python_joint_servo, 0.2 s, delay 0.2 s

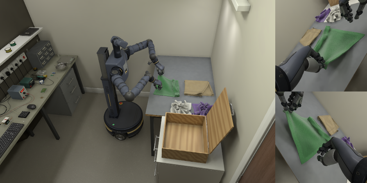R joints 85 55 -82 126 62 -69 49, 486 -143 103, 0 0 -100, 91 42 0, 5, tips 14 36 124, 22 55 126, 3 56 126, -13 55 122, -27 57 109. L joints 92 46 -91 124 61 -68 59, 486 92 104, 0 0 -100, -91 43 0, 0, tips 15 -38 125, 22 -52 126, 4 -54 126, -13 -47 122, -27 -49 109. Torso joints 589. Base. Camera 672 -1756 1517, -18 72 -67, 98 19 -7
right.servo_j([1.481, 0.964, -1.437, 2.194, 1.088, -1.204, 0.864])
right.gripper.move(0.005)
right.move_thumb(0.014, 0.036, 0.124)
right.move_index(0.022, 0.055, 0.126)
right.move_middle(0.003, 0.056, 0.126)
right.move_ring(-0.013, 0.055, 0.122)
right.move_little(-0.027, 0.057, 0.109)
left.servo_j([1.612, 0.807, -1.583, 2.165, 1.062, -1.193, 1.026])
left.gripper.move(0.000)
left.move_thumb(0.015, -0.038, 0.125)
left.move_index(0.022, -0.052, 0.126)
left.move_middle(0.004, -0.054, 0.126)
left.move_ring(-0.013, -0.047, 0.122)
left.move_little(-0.027, -0.049, 0.109)
torso.move(0.589)
base.move(0.000, 0.000, 0.000)

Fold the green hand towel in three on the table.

right.servo_j([1.436, 0.930, -1.460, 2.227, 0.984, -1.234, 0.985])
right.gripper.move(0.039)
right.move_thumb(0.015, 0.020, 0.124)
right.move_index(0.022, 0.074, 0.126)
right.move_middle(0.003, 0.072, 0.125)
right.move_ring(-0.013, 0.073, 0.122)
right.move_little(-0.027, 0.075, 0.109)
left.servo_j([1.589, 0.811, -1.593, 2.170, 1.032, -1.184, 1.034])
left.move_thumb(0.021, -0.079, 0.102)
left.move_index(0.018, -0.028, 0.114)
left.move_middle(0.005, -0.040, 0.119)
left.move_ring(-0.013, -0.048, 0.122)
left.move_little(-0.028, -0.048, 0.109)
